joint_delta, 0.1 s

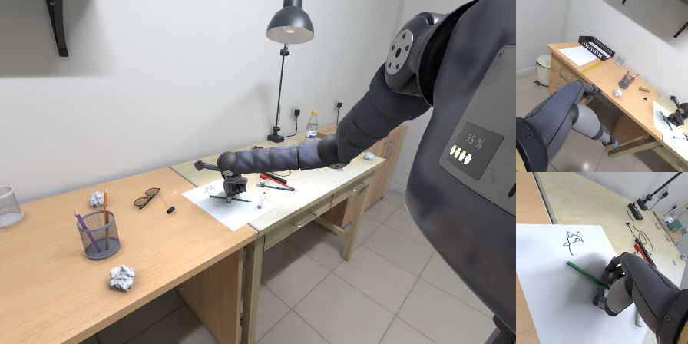R joints 5 44 -6 71 8 -78 96, 405 -620 -3, 0 0 -100, -11 -99 0, 7, tips 18 31 106, 18 63 108, 6 43 73, -10 41 62, -22 40 56. L joints -16 34 -19 136 38 -42 62, 366 55 221, 3 -88 -48, -100 -7 7, 96, tips 15 12 123, 21 -106 124, 4 -106 125, -13 -107 122, -28 -104 102. Torso joints 762. Camera 319 191 506, -1 -90 -43, -100 -2 6

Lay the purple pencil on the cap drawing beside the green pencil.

R498501501504500498501502t500497500i500502500m500500500r500500502l501500502
